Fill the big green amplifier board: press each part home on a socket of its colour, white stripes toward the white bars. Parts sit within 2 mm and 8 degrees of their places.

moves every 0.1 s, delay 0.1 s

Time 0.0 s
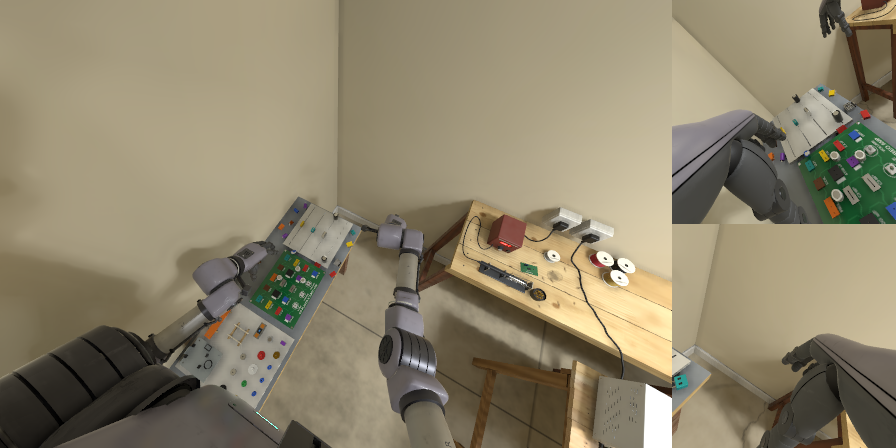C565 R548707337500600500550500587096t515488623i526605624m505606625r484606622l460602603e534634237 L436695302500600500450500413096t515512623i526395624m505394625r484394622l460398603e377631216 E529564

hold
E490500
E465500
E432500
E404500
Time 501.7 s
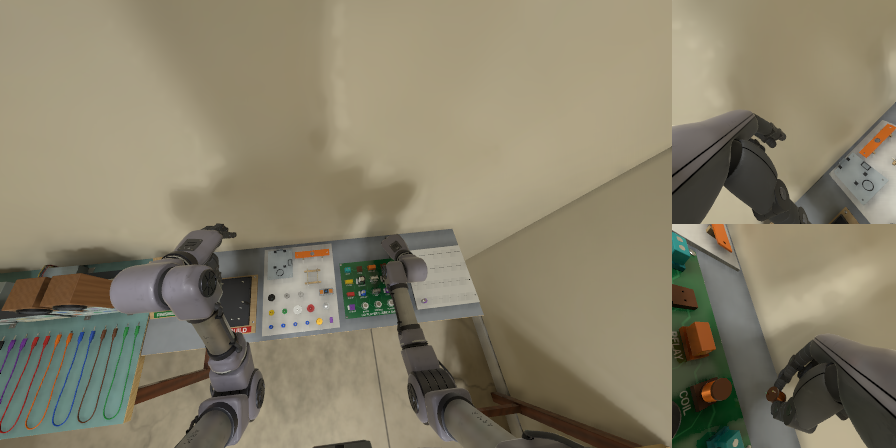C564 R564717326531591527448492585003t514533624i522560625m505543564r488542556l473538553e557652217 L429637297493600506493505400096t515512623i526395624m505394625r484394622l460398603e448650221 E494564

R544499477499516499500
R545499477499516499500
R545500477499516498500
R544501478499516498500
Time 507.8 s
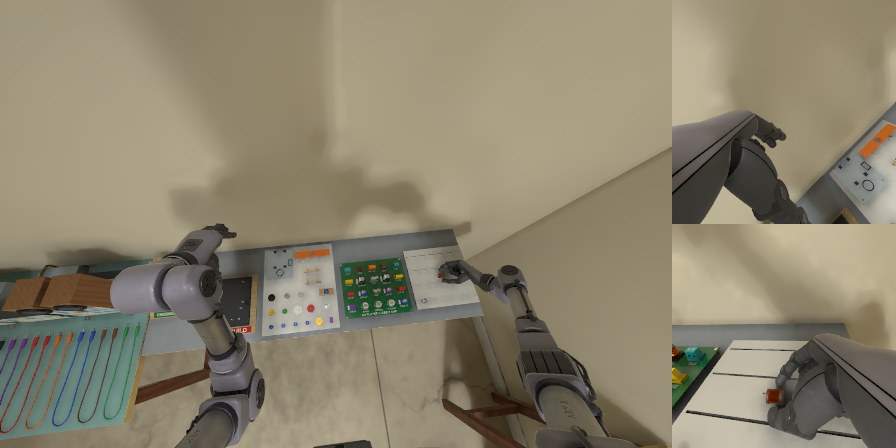C564 R611724302436576493503512599015t515525624i522568626m505544574r489540566l473538559e609634230 L429637297493600506493505400096t515512623i526395624m505394625r484394622l460398603e448650221 E494564

hold
Rt501503500i500497500
Rt500504500i499495500
Rt500504500
Rt500503500i500495500
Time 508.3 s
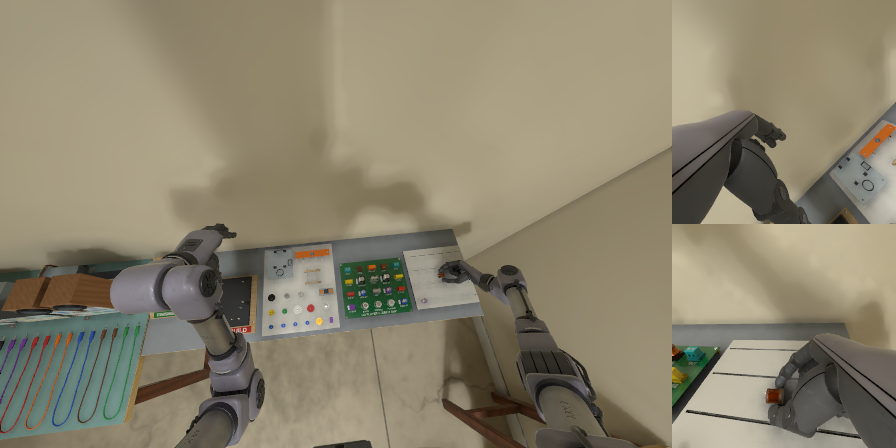C564 R611724302436577493503512599011t515528624i522564626m505544574r489540566l473538559e609634229 L429637297493600506493505400096t515512623i526395624m505394625r484394622l460398603e448650221 E494564

Rt500503500i499495500
Rt500503500i500495500
Rt500501500i500499500
Rt501503499i500496498
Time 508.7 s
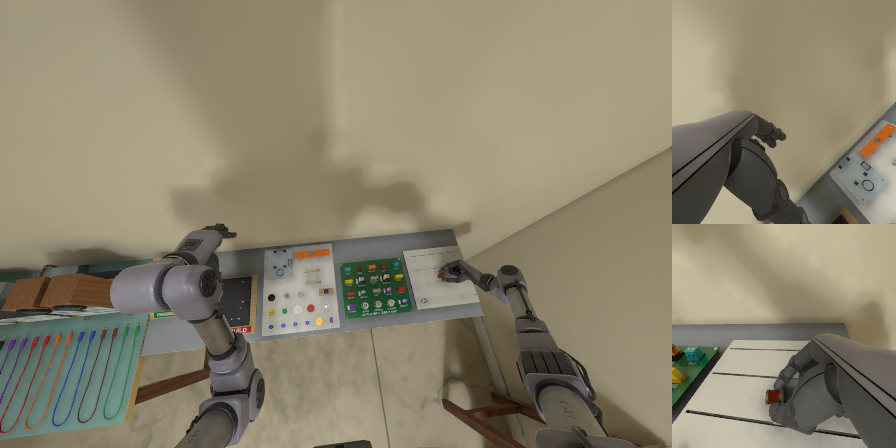C564 R611724302436577493503512599006t515531624i522560626m505544574r489540566l473538559e609634229 L429637297493600506493505400096t515512623i526395624m505394625r484394622l460398603e448650221 E494564

Rt501508498i499491497m500500497r500500497l500500498
Rt501511497i499488496
R500496500i499490496m500500497r500500497l500500497
R500489500t502512497i499489496m500500497r500500497
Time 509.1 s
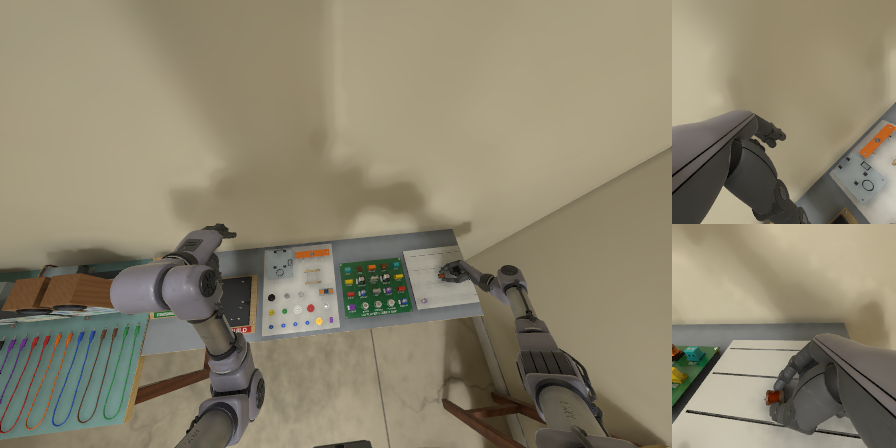C564 R611724302436577493503512599005t514531624i521558625m505544571r489540563l473538558e609634229 L429637297493600506493505400096t515512623i526395624m505394625r484394622l460398603e448650221 E494564

R501480500m500500497r500500497l500500498
R501472500499500500500i499490497m500500497r500500497l500500498
R502467497498500499500
R503465494496501498500i499489496m500500497r500501497l500501498
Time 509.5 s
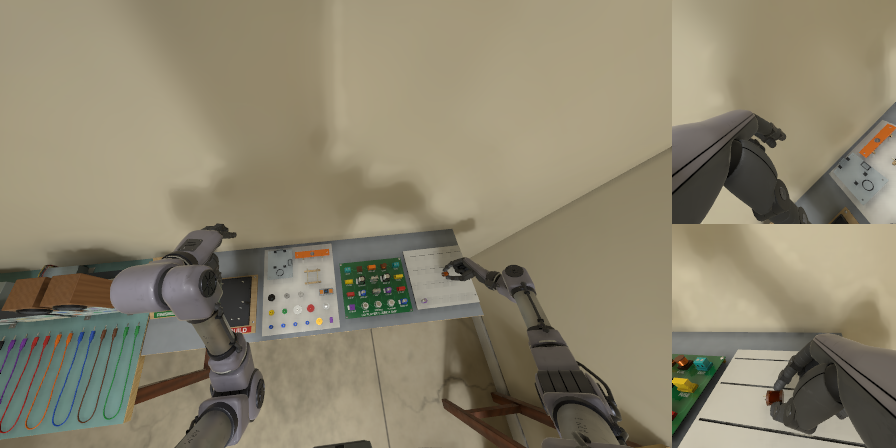C564 R612712302437577491503513599004t514532624i521559626m505544567r489540560l473538555e617630218 L429637297493600506493505400096t515512623i526395624m505394625r484394622l460398603e448650221 E494564

R505468488493501497500
R509474481490501496500m500500497r500501498l500501498
R513483473488502495500
R516490467486502494500t503511497m500501498r500501499l500501498
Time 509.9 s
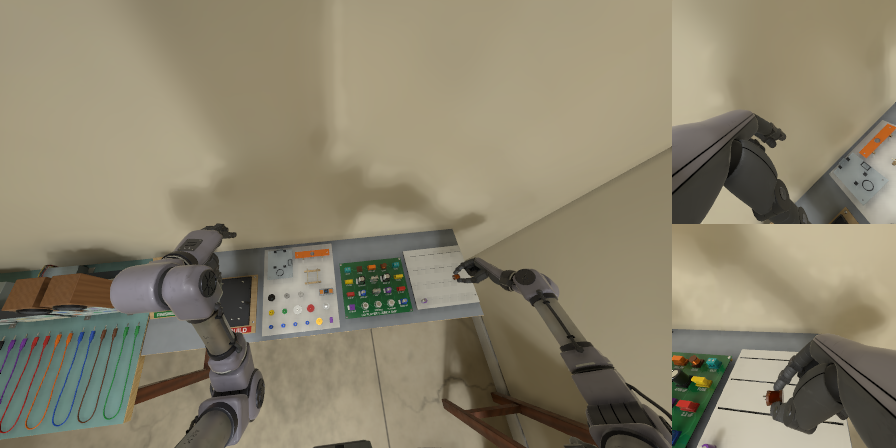C564 R616701293442579482507527596004t514532624i521558626m505544564r488541557l473539553e628617208 L429637297493600506493505400096t515512623i526395624m505394625r484394622l460398603e447650221 E494564

R516496467486501493500
R514499472487501494500
R510504480489501495500
R507509487491501496500
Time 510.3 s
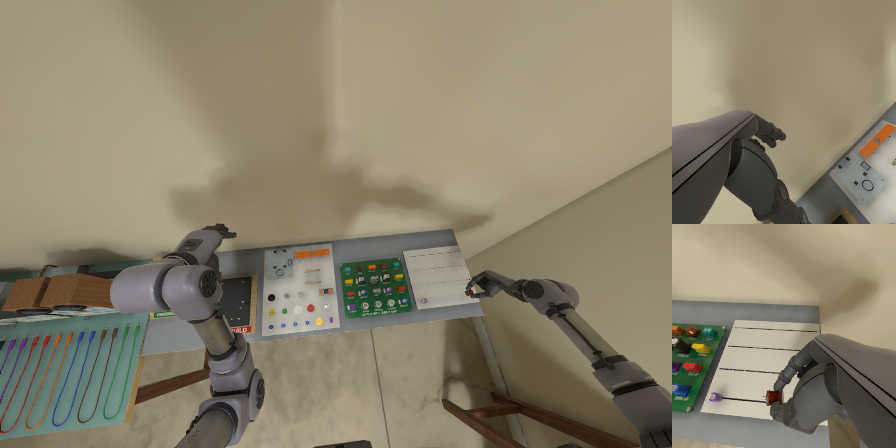C564 R621700281448579468511543590005t514532624i521558626m505545563r488542556l472540551e633609205 L429637297493600506493505400096t515512623i526395624m505394625r484394622l460398603e448650221 E494564

R503508494495501498500
R501504498498500499500
hold
hold
